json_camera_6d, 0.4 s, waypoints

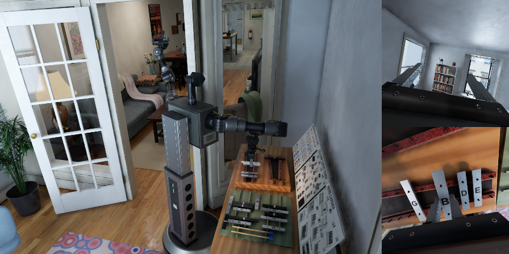R 463 284 2072, 6 91 40, -25 41 -88, 21. L -251 -707 2164, -4 9 -100, -100 8 5, 110. Base. Camera 1241, -6 -91 -40
{"right": {"position": [0.463, 0.284, 2.072], "rotation": [0.967, 0.043, -0.251, -0.246, 0.405, -0.880], "gripper": 0.021}, "left": {"position": [-0.251, -0.707, 2.164], "rotation": [-0.084, -0.993, -0.082, -0.996, 0.080, 0.051], "gripper": 0.110}, "base": [0.000, 0.000, 0.000]}

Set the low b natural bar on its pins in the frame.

{"right": {"position": [0.459, 0.299, 2.106], "rotation": [0.969, 0.045, -0.244, -0.241, 0.407, -0.881], "gripper": 0.012}, "left": {"position": [-0.252, -0.707, 2.164], "rotation": [-0.084, -0.993, -0.082, -0.995, 0.080, 0.051], "gripper": 0.110}, "base": [0.000, 0.000, 0.000]}
